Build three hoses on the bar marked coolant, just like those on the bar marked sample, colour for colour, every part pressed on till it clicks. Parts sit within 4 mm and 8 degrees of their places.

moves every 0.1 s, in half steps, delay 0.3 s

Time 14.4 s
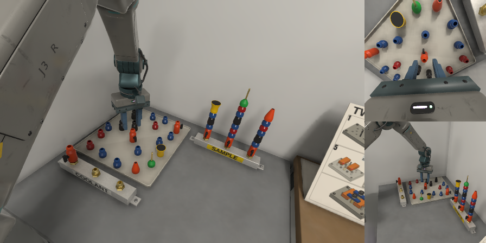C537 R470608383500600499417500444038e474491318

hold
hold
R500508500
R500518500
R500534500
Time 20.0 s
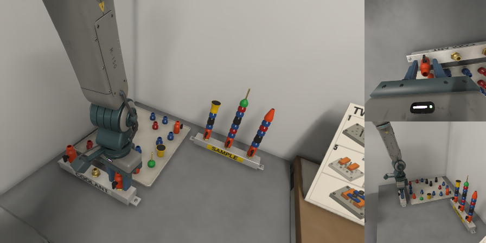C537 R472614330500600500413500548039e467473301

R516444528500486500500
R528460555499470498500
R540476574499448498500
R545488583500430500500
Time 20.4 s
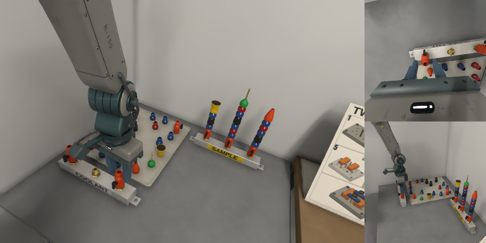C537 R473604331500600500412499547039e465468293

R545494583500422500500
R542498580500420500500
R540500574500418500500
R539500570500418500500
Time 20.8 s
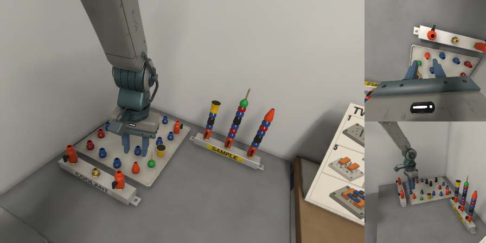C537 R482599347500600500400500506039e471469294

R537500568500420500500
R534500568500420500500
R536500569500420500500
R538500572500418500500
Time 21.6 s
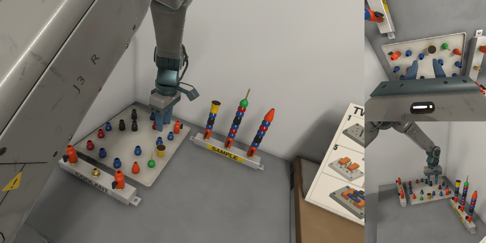C537 R498599378500600499460499408039e492486307

R538532572502456499500
R527538553502478499500
R512534529502492499500
R505526512
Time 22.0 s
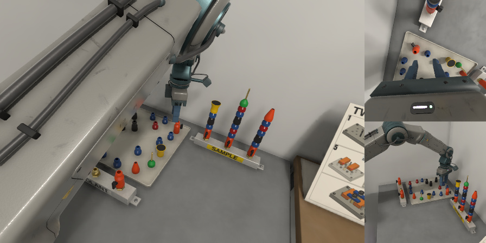C537 R507602396499600499512500401039e500503316

R503512503
R500504500
hold
hold
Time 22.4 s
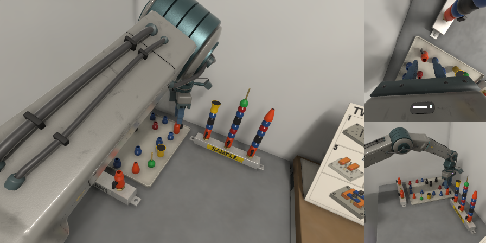C537 R510608402500600500517500402039e501515321

hold
R500508503
R500518503
R500536503
R500548503
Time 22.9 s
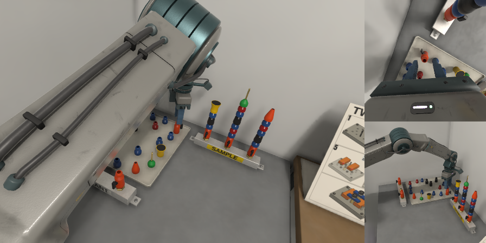C537 R510608402500600500517500401039e501515321

R498552501
R500544500
R500532500
R500520500
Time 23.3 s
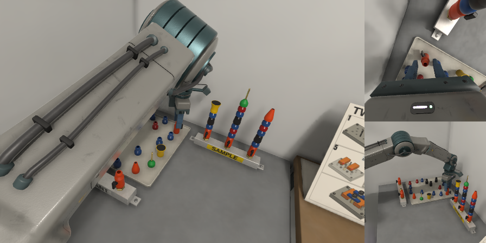C537 R510614402500600500517500401039e501519323

hold
hold
hold
R500500500500500500461
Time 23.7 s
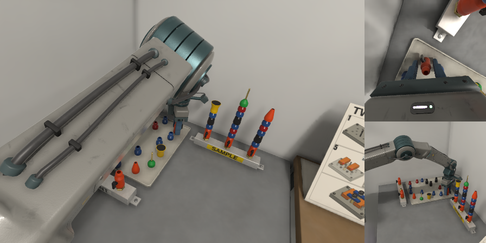C537 R510623402500600500517500401039e501524325

hold
hold
hold
hold
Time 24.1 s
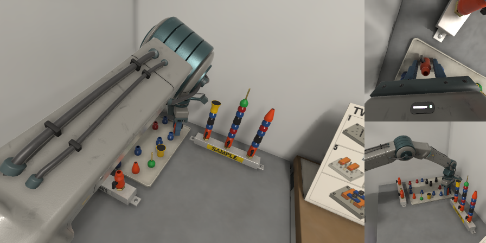C537 R510623402500600500517500401035e501524325

hold
R500486500
R500470500
R495448494
R487436485500504500500
R469436464500526500500
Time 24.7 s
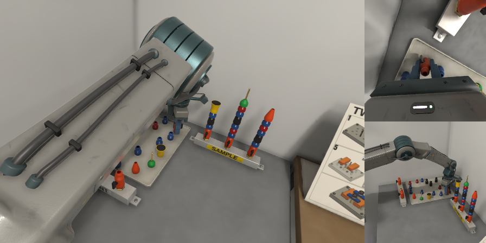C537 R510623402500600500517500401024e501523324

R448448442500548500500
R439464431500566500500
R437480430498578501500
R440492433498584501500
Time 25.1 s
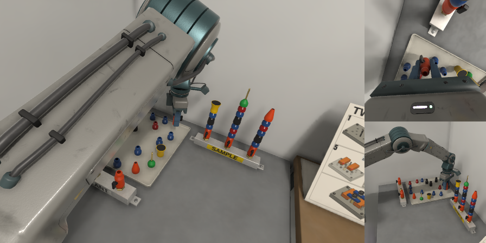C537 R507610399500600500509500400024e500511320

R444496438500584500500
R448496442500582500500
R449496444500582500500
R449498444500584500500
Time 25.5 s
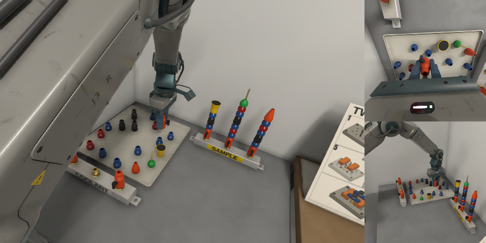C537 R495605386500600500463500407024e491493314

R449498444500584500500
R449496444500584500500
R449496444500582500500
R445498442501582502500
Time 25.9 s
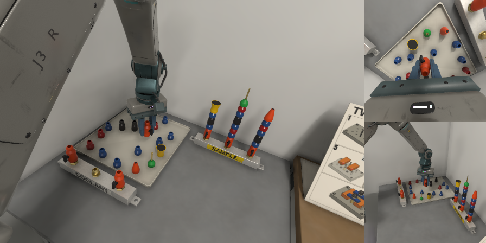C537 R482605371500600500412500453024e479483309

R441500437501584502500
R439500431500582500500
R436502428498576501500
R440508433498558501500
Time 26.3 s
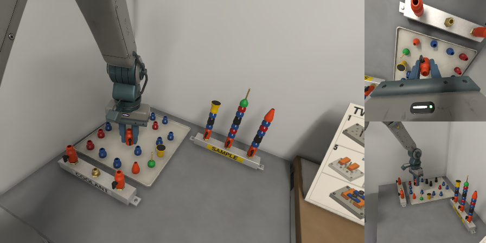C537 R472604360500600500400500506024e466476305

R450512445500538500500
R467516465500518500500
R483516480
R493510492
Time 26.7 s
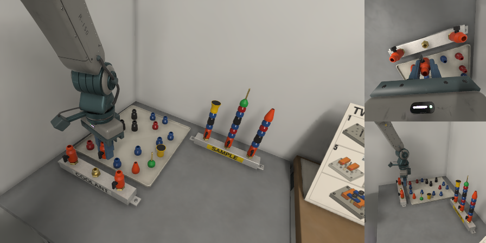C537 R458605344500600500422500563024e454471299

hold
R500500500
hold
hold
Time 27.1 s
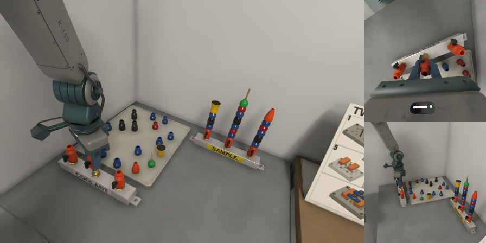C537 R453608339500600500428500569024e451471298

hold
R500510500
R500520500
R501524502
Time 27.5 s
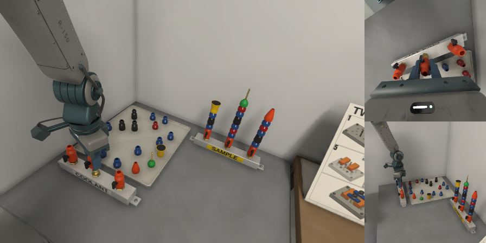C537 R453608339500600500428500569024e451471298

R501520502500498500500
R500518500
R500516500
R500514500
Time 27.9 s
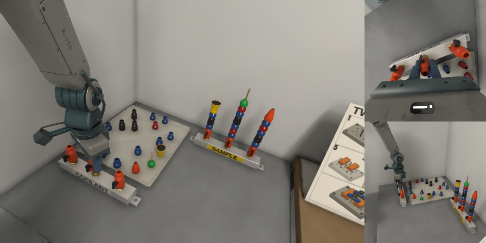C537 R453612339500600500428500569024e451473301

R500510500
R500510500
hold
hold
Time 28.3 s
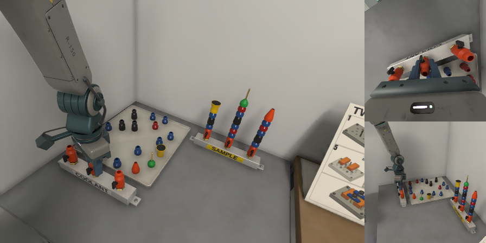C537 R453615339500600500427500569024e451475304

R500504500500500500514
R500500500
hold
R500496500
R500486500
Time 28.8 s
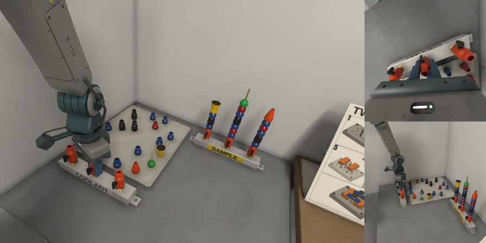C537 R453615339500600500427500569030e451475304

R500474500
R500452500
R500436503
R498436510
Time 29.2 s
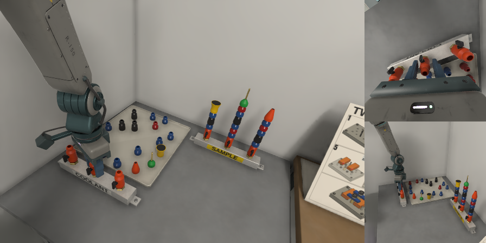C537 R453614339500600500427500569038e451475303

R497450521
R495480546
R490508569
R488532581
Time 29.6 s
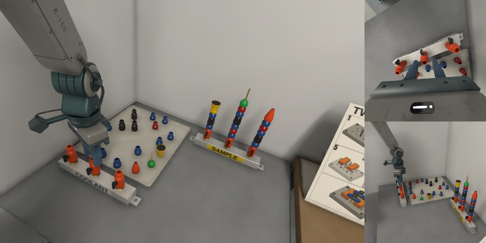C537 R453602340500600500427500568038e451468294

R488548579
R493558559
R494558536
R499542517
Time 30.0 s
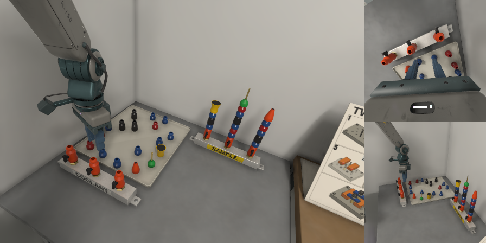C537 R451602353500600500427500568038e449473300

R501526504
R500512500
hold
hold
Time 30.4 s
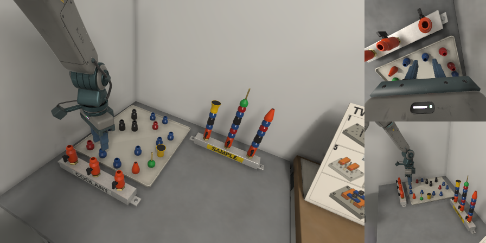C537 R449612362500600499427500568038e448483311

R500500500
hold
hold
hold
R500508500
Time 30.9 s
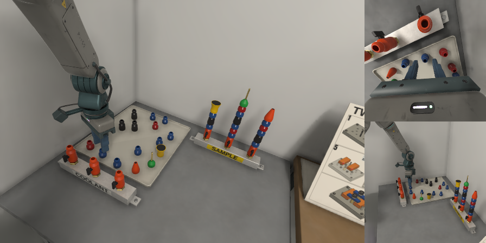C537 R449615362500600500427500569038e448484312

R502520499
R502532499
R500540500
R500534500
R500522500
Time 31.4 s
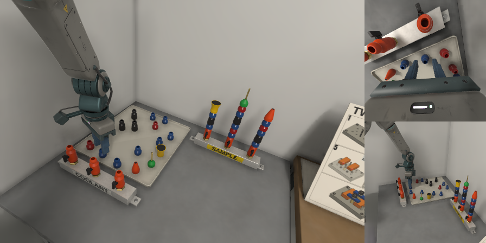C537 R450618362500600500427500569038e448485313

R500510500502500499500
hold
hold
R502498499500500500463
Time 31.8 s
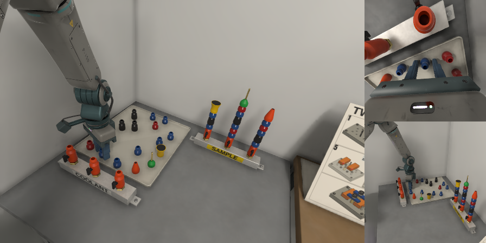C537 R450624362500600500427500569038e448489317

hold
R500500500
hold
hold
